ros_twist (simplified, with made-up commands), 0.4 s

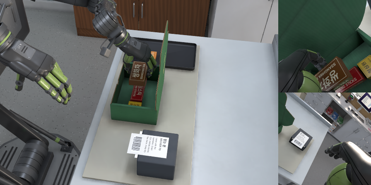R 370 -365 363, 0 0 -100, 100 0 0, 96, tips 15 -12 123, 21 106 124, 4 106 125, -13 107 122, -28 104 102. L 533 16 120, 0 15 -99, -100 0 0, 50, tips 15 -13 124, 24 -79 125, 7 -79 125, -10 -43 56, -22 -42 51. Base. Camera 676 -918 925, -11 71 -69, 99 16 1

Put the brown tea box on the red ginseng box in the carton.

right_twist: {linear: {x: 0.000, y: 0.000, z: 0.000}, angular: {x: 0.00, y: 0.00, z: 0.00}}
right_gripper: {position: 0.096}
right_thumb: {thumb_x: 0.000, thumb_y: 0.000, thumb_z: 0.000}
right_index: {index_x: 0.000, index_y: 0.000, index_z: 0.000}
right_middle: {middle_x: 0.000, middle_y: 0.000, middle_z: 0.000}
right_ring: {ring_x: 0.000, ring_y: 0.000, ring_z: 0.000}
right_little: {little_x: 0.000, little_y: 0.000, little_z: 0.000}
left_twist: {linear: {x: 0.000, y: 0.002, z: -0.035}, angular: {x: 0.00, y: 0.00, z: 0.00}}
left_gripper: {position: 0.035}
left_thumb: {thumb_x: 0.000, thumb_y: 0.000, thumb_z: 0.000}
left_index: {index_x: 0.000, index_y: 0.000, index_z: 0.000}
left_middle: {middle_x: 0.000, middle_y: 0.000, middle_z: 0.000}
left_ring: {ring_x: 0.000, ring_y: 0.000, ring_z: 0.000}
left_little: {little_x: 0.000, little_y: 0.000, little_z: 0.000}
cmd_vel: {linear: {x: 0.000, y: 0.000}, angular: {z: 0.000}}
